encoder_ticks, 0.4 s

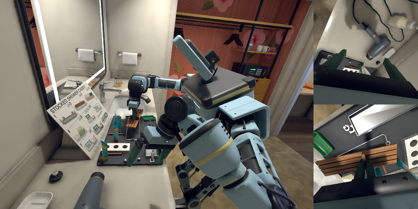R joints 115 27 -79 101 -91 100 -92, 491 -96 109, 1 0 -100, 26 97 0, 7. L joints 93 68 -36 124 -99 105 -21, 461 357 207, 41 0 -91, 85 37 38, 110. Torso joints 401. Base. Camera 509 704 567, -17 -90 -41, -99 15 8
3351,2355,1151,3192,1013,3189,1002,7,3103,2823,1642,3464,920,3246,1805,110,401,0,0,2048

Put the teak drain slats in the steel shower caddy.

3403,2330,1137,3214,1064,3190,1426,0,3108,2822,1644,3463,922,3250,1806,110,399,0,0,2048
